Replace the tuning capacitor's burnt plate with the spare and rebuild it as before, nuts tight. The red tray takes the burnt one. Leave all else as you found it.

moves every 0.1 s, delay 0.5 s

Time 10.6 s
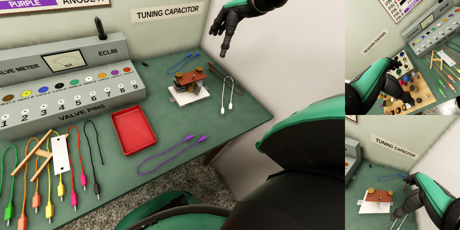C555 R541557359483598502489496599096t515488623i521606624m504606625r487607622l472604602e620513280 L389547243499600500546500411096t515512623i521394624m504394625r487393622l472396602e418517141 E472547

R478510497499493499500e493511517
R478509497500493498500e491508516
R479508497501492497500
R480506497501492496500
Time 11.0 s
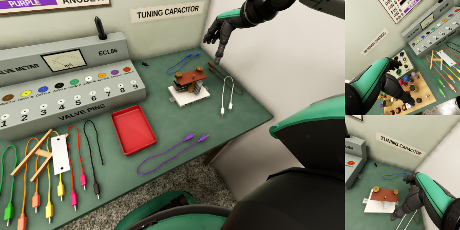C555 R537563359479598498484499599096t515488623i521606624m504606625r487607622l472604602e620524283 L389547243499600500546500411096t515512623i521394624m504394625r487393622l472396602e418517141 E472547

R482504498502493496500e490502516
R485503498502493495500e491501514
R487502498502494495500e492494511 Le501497499
R489503498502495495500e492493510 Le500504500
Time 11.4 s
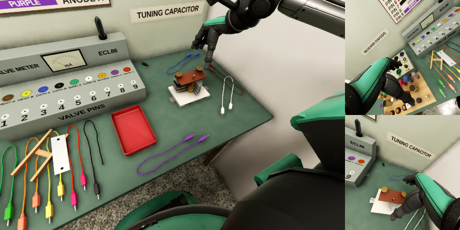C555 R529567357481598494474500597096t515488623i521606624m504606625r487607622l472604602e617529290 L389547243499600500546500411096t515512623i521394624m504394625r487393622l472396602e418517141 E472547

R490500500503495495500e493491509
R492500500503495494500e493493509
R494499500502496495500e494493507
R497501499502497496500e496496505
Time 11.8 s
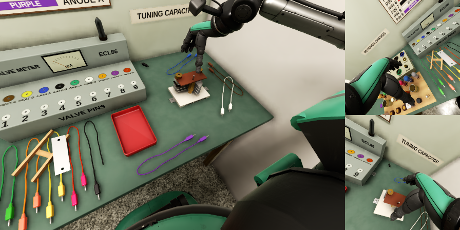C555 R522570357487599495464500593096t515488623i521606624m504606625r487607622l472604602e613531296 L389547243499600500546500411096t515512623i521394624m504394625r487393622l472396602e418517141 E472547

R498499500502498497500
R499500500501499498500
hold
hold
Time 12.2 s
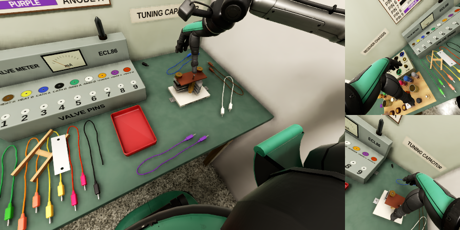C555 R518570356495600498458500591096t515488623i521606624m504606625r487607622l472604602e610528299 L389547243499600500546500411096t515512623i521394624m504394625r487393622l472396602e418517141 E472547

hold
hold
hold
Ri501500500r500487501l500497502
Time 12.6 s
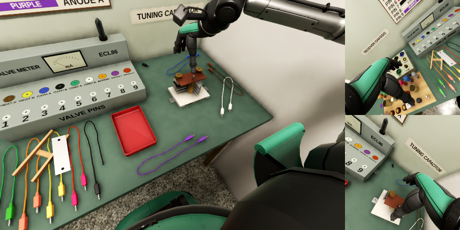C555 R517571357499600500455500589096t515488623i521606624m504606625r487607622l472604602e608527302 L389547243499600500546500411096t515512623i521394624m504394625r487393622l472396602e418517141 E472547

Ri502500500m501500500r500460494l502476507
Ri502500500m502500500r502439468l506444494
Rm502500500r503449451l507439465
Rr502476453l504462454
Rr501495474l501490464
Rl500500488
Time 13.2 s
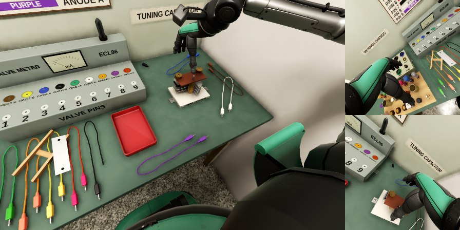C555 R517571357500600500455500589096t515488623i522605624m504606625r487599622l472602603e608527301 L389547243499600500546500411096t515512623i521394624m504394625r487393622l472396602e418517141 E472547

Rt500501500i501497501m500499500r500500497l501501495
R499500500500502500500t500506501i501490501m500493500
R499500500501505500500t500511501i500485501m500488500
R499501501501510500500t500515501i500488500m500488500
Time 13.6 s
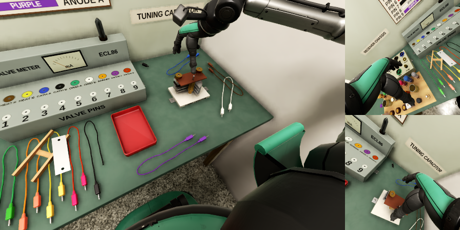C555 R517571357500600500455500589096t515488623i523606624m506606625r490540571l478537569e608527301 L389547243499600500546500411096t515512623i521394624m504394625r487393622l472396602e418517141 E472547

R500502501500515500500t500513500i500489500m500488500
R499504502500522500500t500512500i500489500m500488500
R499505502500528500500t500513500i500488500m500488500
R498505502500532500500t500513500i500489500m500488500
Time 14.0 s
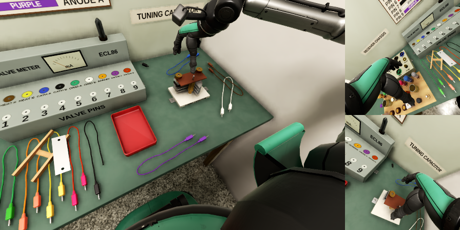C555 R517571357499600500456500590093t515492624i524598626m506602625r490540566l479539560e608527302 L389547243499600500546500411096t515512623i521394624m504394625r487393622l472396602e418517141 E472547

R498505503500534500500t500511500i500488500m500488500
R498505503500534499500t500509500i500495500m500488500e471492522
R499506502500534499500t500503500i500495500m500495500e470490520
R499506502500534500500t500503500m500496500
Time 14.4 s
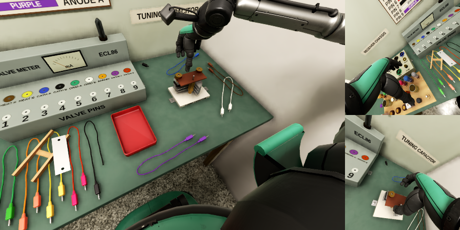C555 R517572357499600501479499598061t515508624i524583626m506586625r490540566l479539560e606526304 L389547243499600500546500411096t515512623i521394624m504394625r487393622l472396602e418517141 E472547

R498506503500534500500t500499500i500498500m500499500
R498507502500533500500t501510498i499494499m500494498r500500499l500500498
R498506502500533500500t500503500i500499500m500499500r500500501l500500499e471499513
R499506503500534500500t500508499i500496499m500496499r500500499e469491511
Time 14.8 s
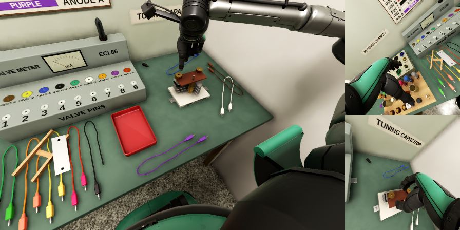C555 R517574358500600501526499597035t515521624i524571626m506571625r490540566l479539560e596524312 L389547243499600500546500411096t515512623i521394624m504394625r487393622l472396602e418517141 E472547

R499506503500534500500t499497501i500503500m500502501r500500501l500500501e469482508
R499506503500533500500e471479505
R498506502500533501500e471481504
R499507502500530500500e473487503
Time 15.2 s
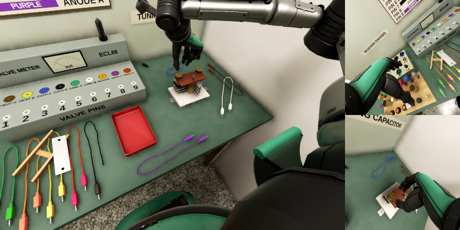C555 R516577359500600501567499575026t516526624i523567625m506567624r490540565l479539559e584523320 L389548243499600500546500411096t515512623i521394624m504394625r487393622l472396602e418517141 E472547

R499506502500526500500e479496503
R499504502500520500500e486499502 L500498500
R501506501500515500500e489501502
R500504501500510500500e494499500
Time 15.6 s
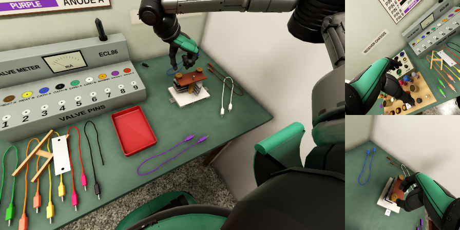C555 R516580360501600501593499536028t515525624i523569625m506568625r490540566l478539560e572518323 L389548243499600500546500411096t515512623i521394624m504394625r487393622l472396602e418517141 E472547

R500502501500506501500e494495500
R500503500500503501500
hold
hold
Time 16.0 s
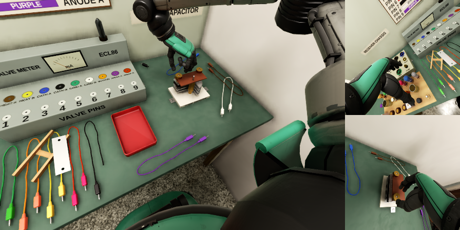C555 R515582361501600501600499503029t515525625i523569625m506569625r490540566l478539560e563514324 L389547243499600500546500411096t515512623i521394624m504394625r487393622l472396602e418517141 E472547

hold
hold
R500503499
R500507498
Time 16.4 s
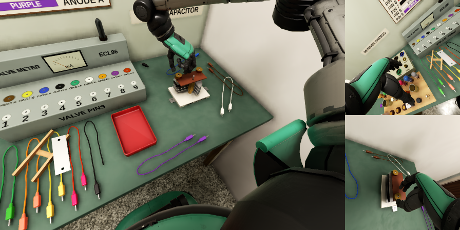C555 R515584361501600501600500494029t515525625i523569625m506569625r490540566l478539560e561513324 L389547243499600500546500411096t515512623i521394624m504394625r487393622l472396602e418517141 E472547

R499512498500499500500
R499513498
R500511499
R500507499
hold
